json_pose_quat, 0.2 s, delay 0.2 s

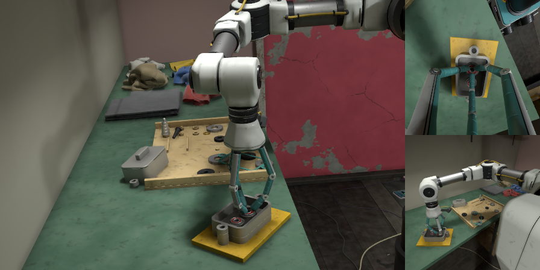R 453 145 51, 0 1 -100, -53 85 1, 13, tips 0 -15 199, 11 5 199, -11 5 199. Base. Camera 443 1108 608, 9 -93 -37, -99 -7 -8
{"arm": {"position": [0.453, 0.145, 0.051], "rotation": [0.002, -0.274, 0.962, 0.004], "gripper": 0.013, "thumb": [0.000, -0.015, 0.199], "index": [0.011, 0.005, 0.199], "middle": [-0.011, 0.005, 0.199]}, "base": [0.000, 0.000, 0.000]}

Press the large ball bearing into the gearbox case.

{"arm": {"position": [0.454, 0.143, 0.037], "rotation": [0.000, -0.274, 0.962, 0.001], "thumb": [0.000, -0.016, 0.199], "index": [0.013, 0.007, 0.199], "middle": [-0.007, 0.004, 0.199]}}
